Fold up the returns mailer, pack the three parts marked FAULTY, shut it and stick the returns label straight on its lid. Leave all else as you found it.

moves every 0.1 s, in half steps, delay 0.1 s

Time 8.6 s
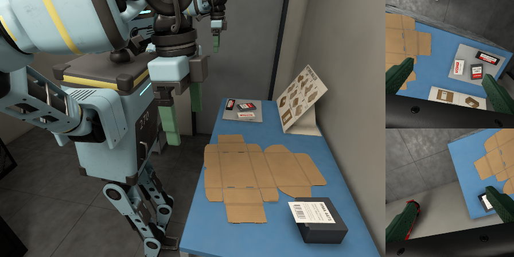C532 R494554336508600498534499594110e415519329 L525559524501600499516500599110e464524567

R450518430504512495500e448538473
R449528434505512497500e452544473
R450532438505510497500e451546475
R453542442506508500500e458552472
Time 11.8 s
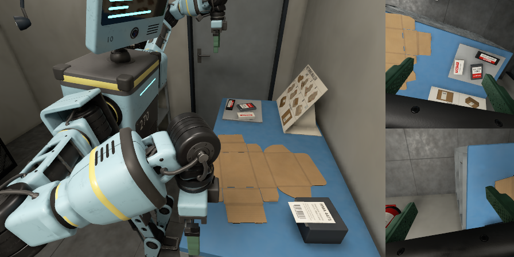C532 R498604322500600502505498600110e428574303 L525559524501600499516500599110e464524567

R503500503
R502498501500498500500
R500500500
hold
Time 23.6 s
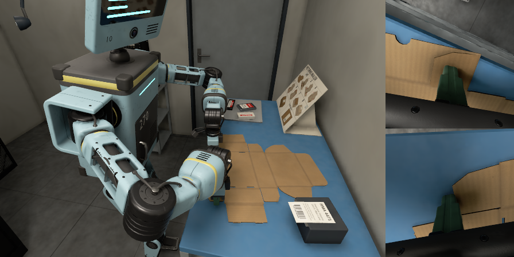C532 R514668386500600499504501600000e474594323 L517666451501600500503500600000e520597526

R501486509
R501478511e504484499
R502472513
R503468518
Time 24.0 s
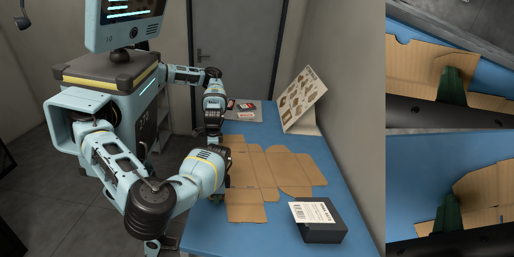C532 R514665386500600499504501600000e474592324 L517666451500600500503500600000e520597526

R503464524
R504464535
R502468547
R503480564
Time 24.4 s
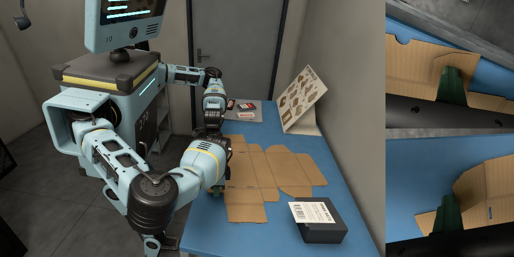C532 R514659389500600498504502600000e476589325 L517666451501600500503500600000e520597526

R504496576
R506510575
R506516569e537510551
R504534556e528516544
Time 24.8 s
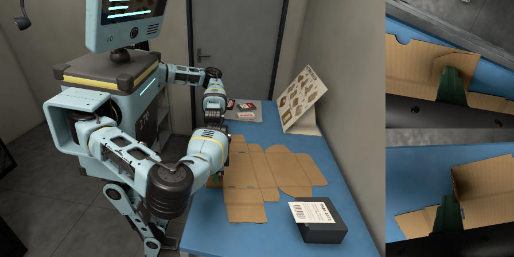C532 R515657405500600499503501600000e487591337 L517666451500600500503500600000e520597526

R502548540
R500548521
R502536507
R503520499
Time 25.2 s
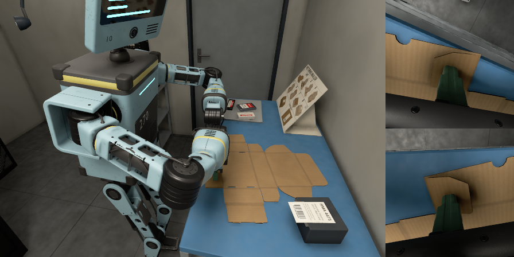C532 R515665413500600500503500600000e489595342 L517666451500600500503500600000e520597526

hold
R501510496
hold
R501504496 L501506503
R503472497 L505476506
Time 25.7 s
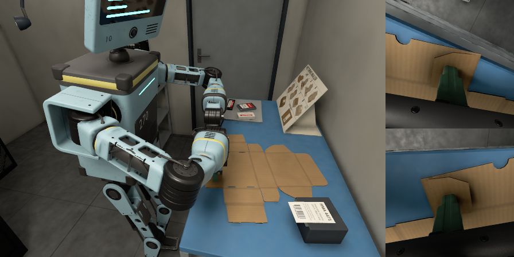C532 R515666413500600500503500600000e489596342 L517666451501600500503500600000e520597526

R508436494 L512440510
R530418490500502500500 L531420514
R549428484e504454499 L553428518
R573454474e507466504 L579452522
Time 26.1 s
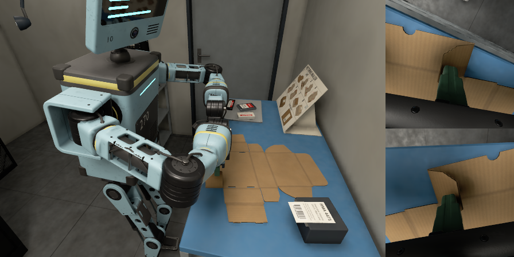C532 R518655411500600500504500600000e489591341 L520655453501600500504500600000e520591529

R590476465e510484509 L598476528e499476516
R594500454e506498508 L598500541e497490518
R589514442e504504508 L595512550500502500500e494500521
R581522435500500500500e502510507 L589522559
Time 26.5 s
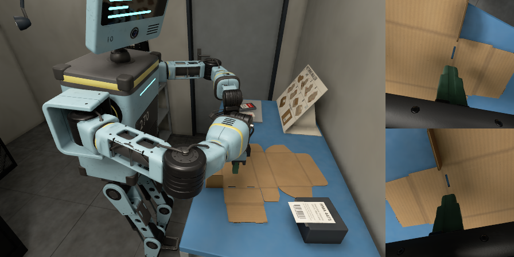C532 R536649404500600500504500600000e491586342 L539648459500600500504500600000e520586533

R578530432e505514512 L584530561
R578536432 L584534559
R574544437500500500500 L582540554
R559560451 L564558543
